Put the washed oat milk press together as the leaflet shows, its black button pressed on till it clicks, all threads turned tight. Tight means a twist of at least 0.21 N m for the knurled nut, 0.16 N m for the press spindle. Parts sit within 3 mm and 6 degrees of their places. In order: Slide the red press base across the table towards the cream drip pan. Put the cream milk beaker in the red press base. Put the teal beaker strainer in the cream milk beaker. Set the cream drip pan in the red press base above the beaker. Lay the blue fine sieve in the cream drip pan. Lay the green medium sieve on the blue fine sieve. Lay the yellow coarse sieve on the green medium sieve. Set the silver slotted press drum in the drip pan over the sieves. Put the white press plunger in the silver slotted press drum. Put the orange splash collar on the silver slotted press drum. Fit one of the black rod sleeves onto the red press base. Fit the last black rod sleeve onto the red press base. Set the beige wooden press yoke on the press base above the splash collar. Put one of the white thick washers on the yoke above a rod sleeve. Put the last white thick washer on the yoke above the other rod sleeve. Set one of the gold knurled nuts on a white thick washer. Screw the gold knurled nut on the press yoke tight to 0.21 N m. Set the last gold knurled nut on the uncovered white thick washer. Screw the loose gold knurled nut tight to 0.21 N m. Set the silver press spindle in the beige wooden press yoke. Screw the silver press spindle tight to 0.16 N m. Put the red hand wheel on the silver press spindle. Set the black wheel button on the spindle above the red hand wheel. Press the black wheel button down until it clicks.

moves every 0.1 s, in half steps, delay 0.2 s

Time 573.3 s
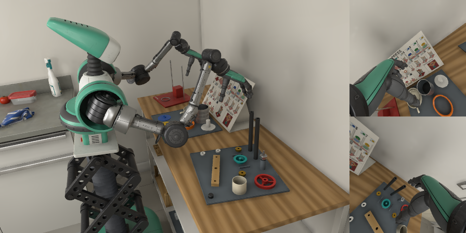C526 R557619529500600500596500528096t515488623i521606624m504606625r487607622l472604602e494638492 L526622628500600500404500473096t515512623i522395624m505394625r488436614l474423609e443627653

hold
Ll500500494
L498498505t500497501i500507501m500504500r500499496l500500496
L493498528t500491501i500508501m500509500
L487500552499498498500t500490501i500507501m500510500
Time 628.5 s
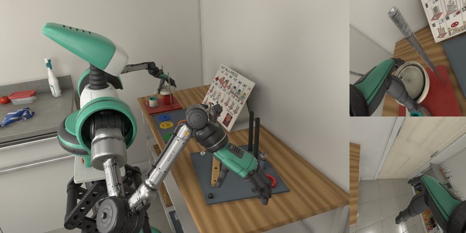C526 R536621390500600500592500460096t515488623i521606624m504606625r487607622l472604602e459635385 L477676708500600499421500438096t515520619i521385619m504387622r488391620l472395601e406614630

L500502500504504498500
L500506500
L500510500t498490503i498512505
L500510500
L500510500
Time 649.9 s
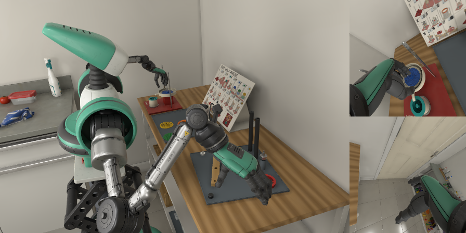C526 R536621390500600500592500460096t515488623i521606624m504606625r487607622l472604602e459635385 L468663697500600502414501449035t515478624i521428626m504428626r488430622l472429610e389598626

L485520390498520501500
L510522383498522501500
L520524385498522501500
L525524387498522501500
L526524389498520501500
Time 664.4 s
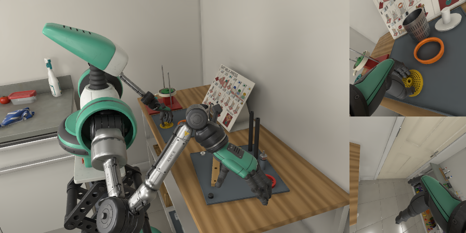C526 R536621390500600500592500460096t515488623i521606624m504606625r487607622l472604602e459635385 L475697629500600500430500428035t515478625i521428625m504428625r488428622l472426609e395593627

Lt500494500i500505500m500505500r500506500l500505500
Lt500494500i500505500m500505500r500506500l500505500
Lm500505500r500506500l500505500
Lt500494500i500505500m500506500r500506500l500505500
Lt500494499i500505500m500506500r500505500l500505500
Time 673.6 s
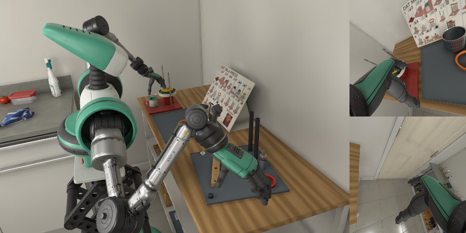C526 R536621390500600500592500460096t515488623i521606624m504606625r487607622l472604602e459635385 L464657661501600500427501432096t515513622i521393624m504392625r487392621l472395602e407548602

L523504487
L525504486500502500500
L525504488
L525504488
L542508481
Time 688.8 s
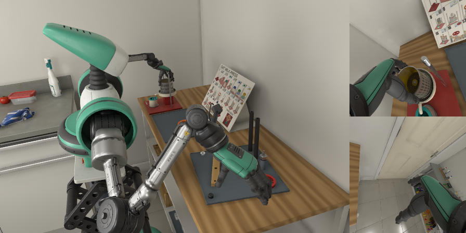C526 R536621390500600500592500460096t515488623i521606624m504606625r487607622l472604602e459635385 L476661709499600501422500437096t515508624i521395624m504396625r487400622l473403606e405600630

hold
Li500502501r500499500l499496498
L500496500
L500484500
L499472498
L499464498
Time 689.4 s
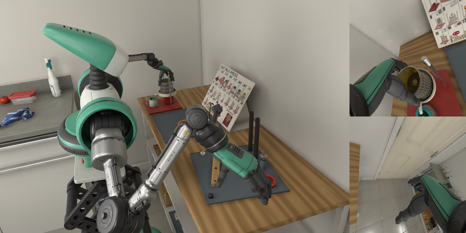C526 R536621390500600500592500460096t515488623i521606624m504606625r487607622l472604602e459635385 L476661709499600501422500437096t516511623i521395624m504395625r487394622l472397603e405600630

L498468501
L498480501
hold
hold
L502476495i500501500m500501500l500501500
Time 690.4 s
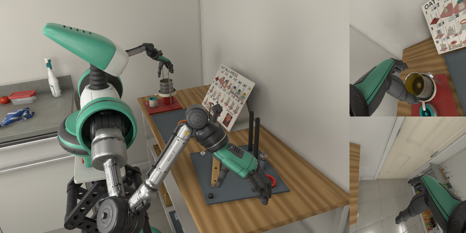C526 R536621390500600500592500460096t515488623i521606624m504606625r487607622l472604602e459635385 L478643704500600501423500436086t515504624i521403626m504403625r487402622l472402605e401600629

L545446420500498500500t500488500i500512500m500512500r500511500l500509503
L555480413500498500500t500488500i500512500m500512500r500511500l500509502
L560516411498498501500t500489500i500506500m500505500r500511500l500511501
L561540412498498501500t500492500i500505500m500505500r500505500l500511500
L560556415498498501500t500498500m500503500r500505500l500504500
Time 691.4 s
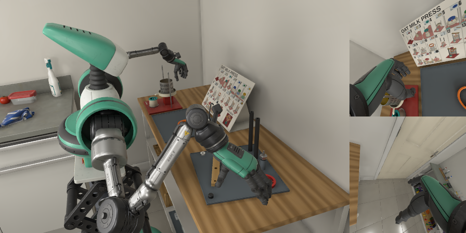C526 R536621390500600500592500460096t515488623i521606624m504606625r487607622l472604602e459635385 L504642663499600501426500433041t515481624i521426625m504425625r488425622l473423609e401596629

L557556414t500501500i500499500m500501500e565462492
L557556414t500503500m500499500
L557558414499498498500m500498501
L555556415
L555558413498496501500
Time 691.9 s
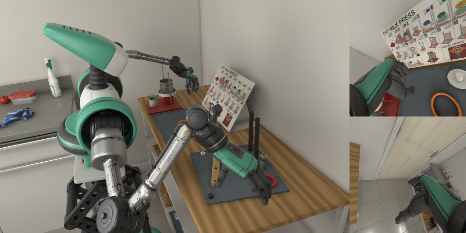C526 R536621390500600500592500460096t515488623i521606624m504606625r487607622l472604602e459635385 L518658641500600500427500431038t515479624i521427625m504426625r488425622l472423609e416585627

L555558413
L553558418499498498500
L547554425499498498500
L536546444499498498500
L523534463
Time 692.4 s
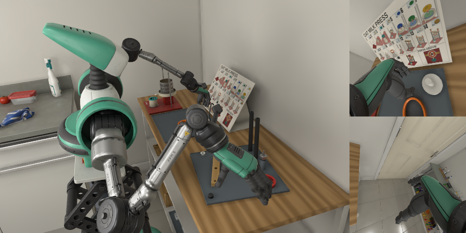C526 R536621390500600500592500460096t515488623i521606624m504606625r487607622l472604602e459635385 L532673620499600500429499430040t515481624i521426625m504426625r488425622l472423609e440582620

L508518483
L502504495
hold
hold
hold
L501516502
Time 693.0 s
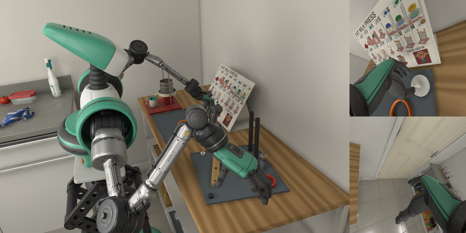C526 R536621390500600500592500460096t515488623i521606624m504606625r487607622l472604602e459635385 L536679613500600499430500429040t515481624i521426625m504426625r488425622l472423609e449584616

L499532503
L499542503
L501540502502500499500
L500530500
L499520498
hold
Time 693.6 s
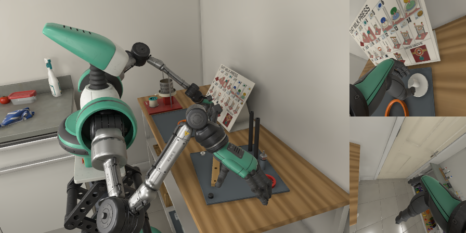C526 R536621390500600500592500460096t515488623i521606624m504606625r487607622l472604602e459635385 L536686614500600500430500429040t515481624i521426625m504426625r488425622l472423609e452588615

hold
hold
L500500500t500495500i500505500m500506500r500507499l500505500
L498502501t500489500i500511500m500511500r500512499l500510500
Lt500488500i500512500m500512500r500513500l500511500
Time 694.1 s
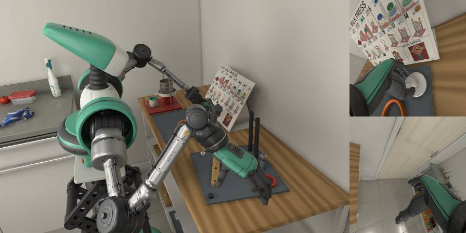C526 R536621390500600500592500460096t515488623i521606624m504606625r487607622l472604602e459635385 L536689613500600500429500429040t515481624i521426625m504426625r488425622l472423609e453589615

Lt500489500i500512500m500512500r500511500l500512500
L499500498t500492500i500505500m500506500r500505500l500506500
Lt500500499i500501499m500501499r500505500l500506500
Lt501493497i500504498m500501498
Lt501487495i499508497m501504497
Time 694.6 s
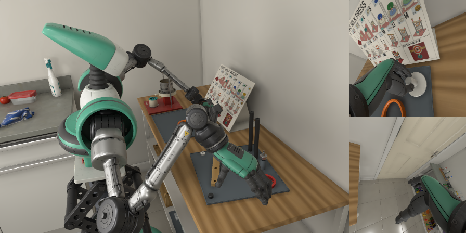C526 R536621390500600500592500460096t515488623i521606624m504606625r487607622l472604602e459635385 L536689613500600500430500429018t515470625i521437626m504438626r487441622l472438609e453589615

Lt502483495i499509497
L500498500i499509497
L500496500i500510497m500505498
L499490503
L496476515
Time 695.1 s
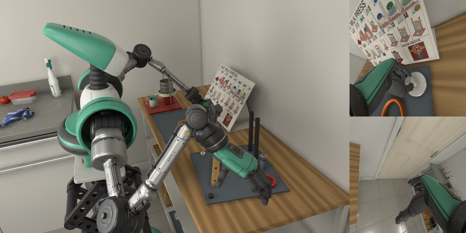C526 R536621390500600500592500460096t515488623i521606624m504606625r487607622l472604602e459635385 L536689613500600500429500429017t515469624i521437625m504438625r487443622l472441609e453589615

L488462532
L477450559
L467444581
L464442594
L463444596
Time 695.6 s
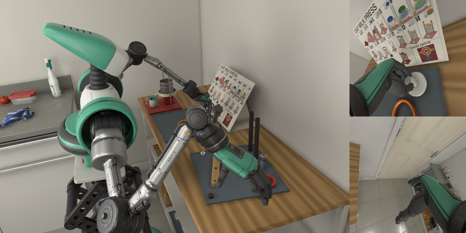C526 R536621390500600500592500460096t515488623i521606624m504606625r487607622l472604602e459635385 L533681622500600500430500429017t515469624i522437625m504438625r487443622l472441609e447586618

L463446596
L461446597
L461446597
L460446595501500502500
L460448595
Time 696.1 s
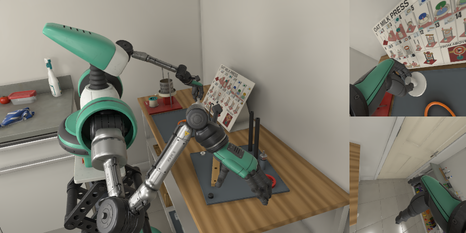C526 R536621390500600500592500460096t515488623i521606624m504606625r487607622l472604602e459635385 L523667646501600500429500429016t515469624i522437625m504438625r487443622l472441609e428584625

L460448595
L460448595
L459448594500500500500
L458448594
L455448593
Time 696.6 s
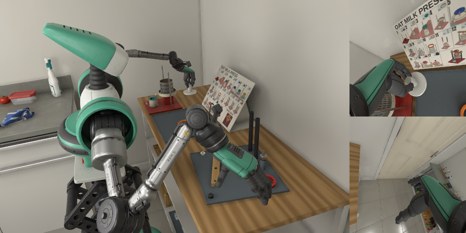C526 R536621390500600500592500460096t515488623i521606624m504606625r487607622l472604602e459635385 L513654671500600500430500429016t515469624i522437625m504438625r487443622l472441609e417587627

L454448592
L451450589
L440454585
L430462578
L419478564
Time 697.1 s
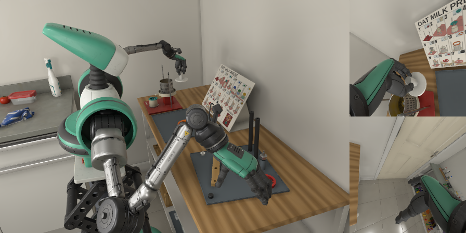C526 R536621390500600500592500460096t515488623i521606624m504606625r487607622l472604602e459635385 L501641695500600500430500429016t515469624i522437625m504438625r487443622l472441609e415588628

L413496549
L418510533
L435520521
L459524512
L480522505
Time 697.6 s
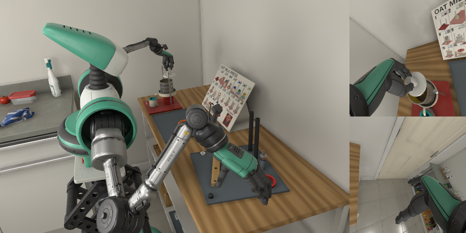C526 R536621390500600500592500460096t515488623i521606624m504606625r487607622l472604602e459635385 L481638708500600500430500429016t515469624i522437625m504438625r487443622l472441609e408593629

L494512501
hold
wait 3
L498502501
L498506501499500498500
L496510500
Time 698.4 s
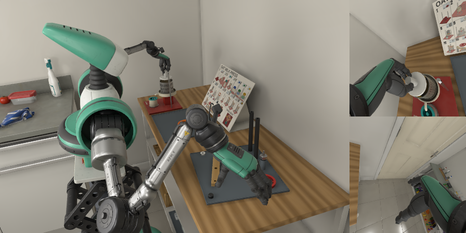C526 R536621390500600500592500460096t515488623i521606624m504606625r487607622l472604602e459635385 L477642709500600500430500429016t515469624i522437625m504438625r487443622l472441609e404597629

L496510500497500499500
L497510499497500499500
L500510500499500498500
L500510500t501488497m500505499
L500510500
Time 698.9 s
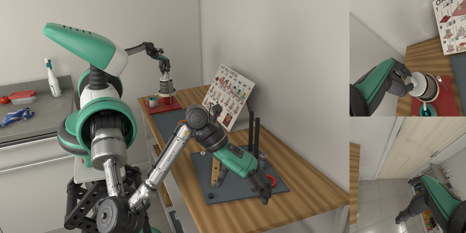C526 R536621390500600500592500460096t515488623i521606624m504606625r487607622l472604602e459635385 L476645709501600499430500429016t515469624i522437625m504438625r487443622l472441609e403598629

L500510500t501491498i499508498m501504499
L500510500t501490497
L500510500i499507498
L499510498
L499510498
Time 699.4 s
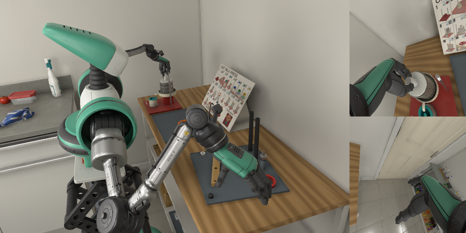C526 R536621390500600500592500460096t515488623i521606624m504606625r487607622l472604602e459635385 L476647709501600499430500429017t515470624i521438625m504438626r487443622l472441609e403599629

L500510500
L500510500
L500510500t501488497i499508498
L500510500
L500510500m500504498
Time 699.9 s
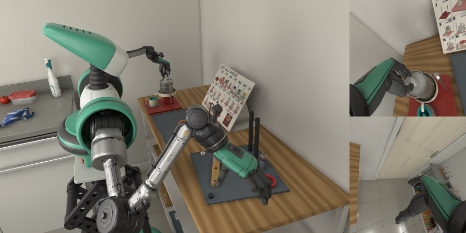C526 R536621390500600500592500460096t515488623i521606624m504606625r487607622l472604602e459635385 L476650709501600499430500429017t515470624i521438625m505438626r487443622l472441609e403599629

L500510500t501487496
L499510498i500509497
L497510499
L498510501
L500512500t502486496i499509497
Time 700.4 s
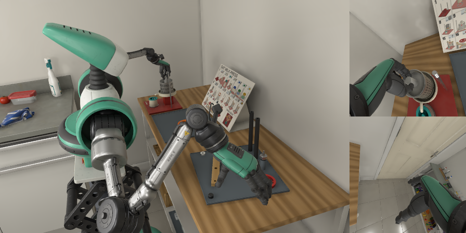C526 R536621390500600500592500460096t515488623i521606624m504606625r487607622l472604602e459635385 L476653709501600499430500429017t515469624i521437626m504438625r487443622l472441609e403600630

L500510500
L500510500
L500510500
L500510500
L500510500
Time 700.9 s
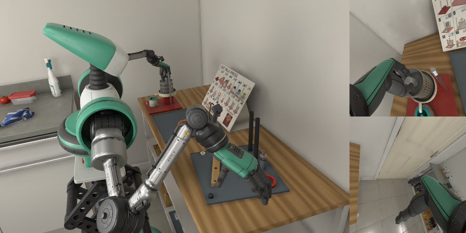C526 R536621390500600500592500460096t515488623i521606624m504606625r487607622l472604602e459635385 L476656709501600499430500429017t516469624i521437626m504438625r487443622l472441609e403600630

L500510500
L499510498
L499508498
hold
Lt501485495i499510496m500505498
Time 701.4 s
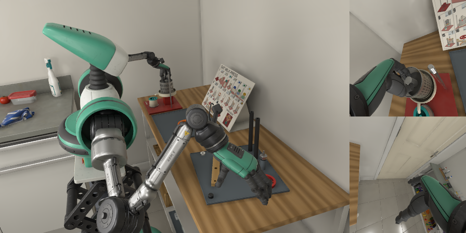C526 R536621390500600500592500460096t515488623i521606624m504606625r487607622l472604602e459635385 L476659709501600499430500429017t516469624i521438626m504438625r487443622l472441609e403601630

hold
Li499510497
Lt501492498i500505499m500502499
L497502499t500500501i501500500m501500500
L497500499t500501500i500499500m500499500r500499500l500499500
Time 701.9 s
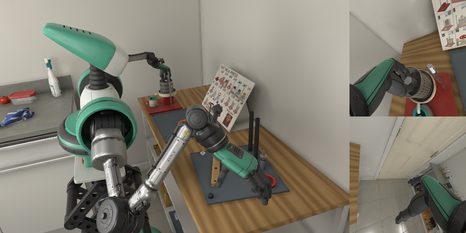C526 R536621390500600500592500460096t515488623i521606624m504606625r487607622l472604602e459635385 L476659709502600499430500429017t515469624i520437625m504438625r487443622l472441609e403601630

Lt500502500i500498500m500498500r500498500l500498500
L500496500t500502500i500498500m500498500r500497500l500497500
L500488500t500503500i500498500m500497500r500496500l500496500
L500478500t500504500i500495500m500494500r500490500l500491500
L499474498i500496500r500489500l500491500
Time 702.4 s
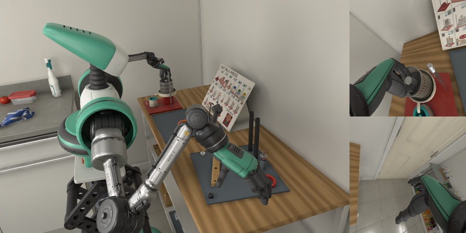C526 R536621390500600500592500460096t515488623i521606624m504606625r487607622l472604602e459635385 L476659709501600499430500429022t515472624i521435625m504436625r487441622l472439609e403601630

L500478500l500492500
L500488500t500501500
hold
hold
hold
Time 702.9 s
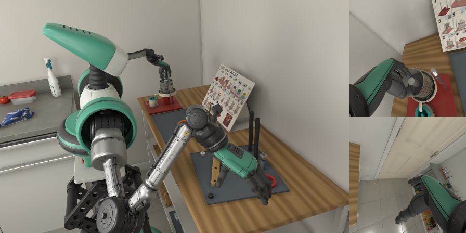C526 R536621390500600500592500460096t515488623i521606624m504606625r487607622l472604602e459635385 L476654709501600499430500429030t515476624i521430625m504430625r487430622l472428610e402600630

L499478494t500506500i500495500m500495500r500495500l500494500
L501454482t500511500i500489500m500489500r500489500l501490500
L503428463t500516500i500484500m500484500r500485500l500484500
L505416449t500518500i500482500m500483500r500483500l501487499
L509410439t500519500i500482500m500482500r500482500l500484496
L515414432t500518499i500486500m500482500r500482500l501489495
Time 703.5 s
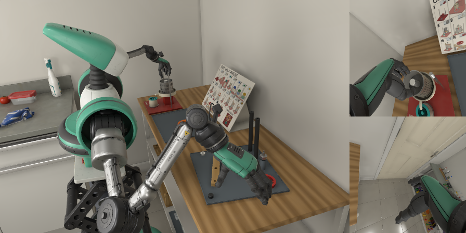C526 R536621390500600500592500460096t515488623i521606624m504606625r487607622l472604602e459635385 L476646705502600499430500429050t515485624i521420626m504420625r487420622l472418610e399603629

L521430422t500518497i500483497m500482498r500482498l499483492
L527448410499500503500t500516495i500485495m500484496r500484496l500487493
L530478403
L535504400m500495498l500496497e488516497
L534534403l499496497
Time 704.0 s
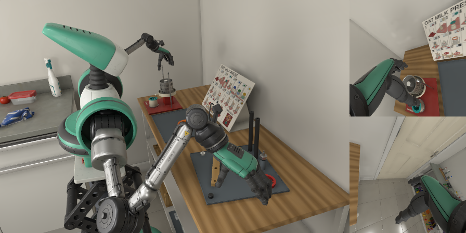C526 R536621390500600500592500460096t515488623i521606624m504606625r487607622l472604602e459635385 L481627687502600500430501429096t515513622i521394623m504393624r487392621l473397603e395608628

L533552410
L531562415l499495497
L531568420500500500500l499497498
L530572422l499497498
L529574425l499498499
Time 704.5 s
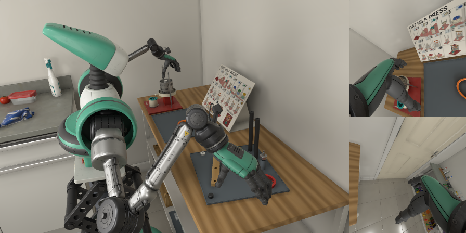C526 R536621390500600500592500460096t515488623i521606624m504606625r487607622l472604602e459635385 L489635663501600500430501429096t515519619i521388621m504388622r487387618l473394601e393614627

L528578428
L529580429501500502500
L528582432
L527584435
L524586438
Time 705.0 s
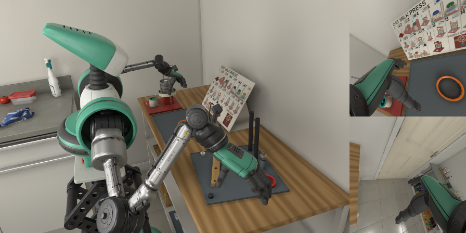C526 R536621390500600500592500460096t515488623i521606624m504606625r487607622l472604602e459635385 L497655643501600500430501429096t515519619i521388621m504388622r487387618l472391599e394613628

L523586441l500499499e563432508
L522586448e576444502
L519584456
L513566472
L508546483
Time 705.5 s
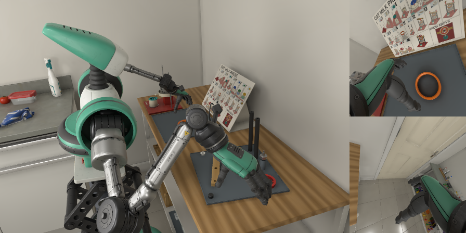C526 R536621390500600500592500460096t515488623i521606624m504606625r487607622l472604602e459635385 L502677628500600500430500429096t515519619i521388621m504388622r487387618l472392600e408597630

L502522495
hold
hold
L500498500
hold
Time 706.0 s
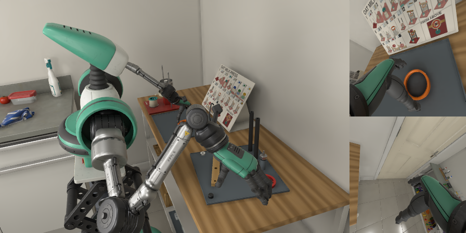C526 R536621390500600500592500460096t515488623i521606624m504606625r487607622l472604602e459635385 L504688623500600500430500429096t515519619i521388621m504388622r487387618l472392600e417594629

hold
L501516497
L503532497
L501542497
L501540497500502500500e529498496
L501530497e528492494
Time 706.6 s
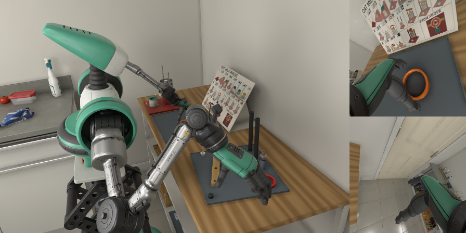C526 R536621390500600500592500460096t515488623i521606624m504606625r487607622l472604602e459635385 L504691623500600500430500429096t515519619i521388621m504388622r487387618l472392600e420595629

L501518497e522492494
L500508500
hold
hold
hold
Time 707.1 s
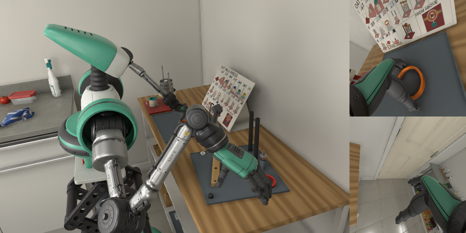C526 R536621390500600500592500460096t515488623i521606624m504606625r487607622l472604602e459635385 L505697623500600500429500429096t515519619i521388621m504388622r487387618l472392600e426594628

L498500501t500497502i500502502m500502502r500503502l500505503
L496500502t500492504i500508504m500508503r500509503l500509505
Lt500488505i500513504m500512503r500513503l500510506
Lt500489503i500514503m500512502r500512502l500504502
Lt500490502m500507501l499501500
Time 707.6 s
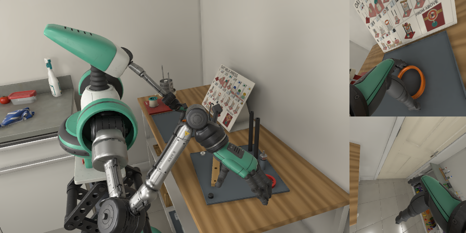C526 R536621390500600500592500460096t515488623i521606624m504606625r487607622l472604602e459635385 L504698623500600500429500429096t515516621i521390622m504390623r487390620l473399604e425594628

Lt500503499i500503501m500501500r500506500
Lt500497501i500504501m500501500l500501501
Lt500490503i499507502m500502501
Lt500484504i499508502m500504501
L500498500
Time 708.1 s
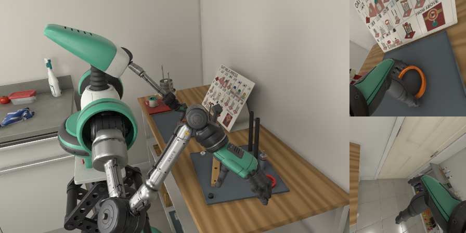C526 R536621390500600500592500460096t515488623i521606624m504606625r487607622l472604602e459635385 L504698623500600500429500429096t515513623i521400625m504400625r487404622l472404606e425594628

L500496500t501483504i500512501m500507500r500504500l500503501
L501492502i500513501
L501474511r500502500
L502452523i500510501r500502500
L504428542
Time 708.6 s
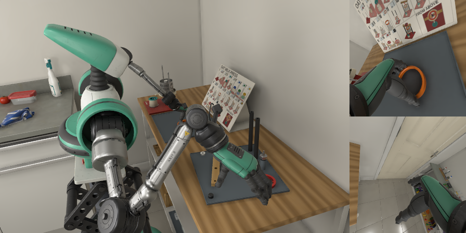C526 R536621390500600500592500460096t515488623i521606624m504606625r487607622l472604602e459635385 L504697623500600500429500429096t515511623i521401625m504401626r487406621l472407608e425594628

L504414562
L505406573
L505408573
L505410573
L504410575
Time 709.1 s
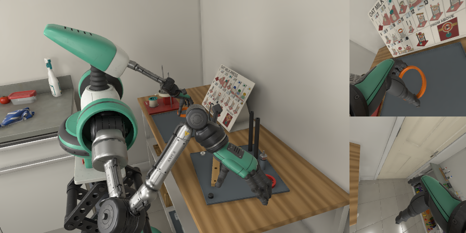C526 R536621390500600500592500460096t515488623i521606624m504606625r487607622l472604602e459635385 L505679635500600500429500429096t516512623i521401625m504401625r487407621l472407608e412591629

L501410579501498502500t499482504
L501412579
L500414577
L498414578
L496416581
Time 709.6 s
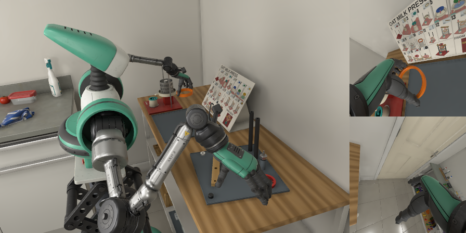C526 R536621390500600500592500460096t515488623i521606624m504606625r487607622l472604602e459635385 L506656655500600500430500429095t515511623i521401625m504401625r487407621l472407608e406590628

L492418583
L487424585
L482430590
L475438593
L464450594502502499500
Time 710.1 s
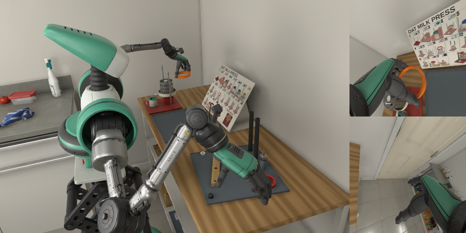C526 R536621390500600500592500460096t515488623i521606624m504606625r487607622l472604602e459635385 L505635676500600500430500429095t515511623i521401625m504401625r487407621l472407608e409585627

L448472592
L434496590
L425530576
L424556559
L432576538
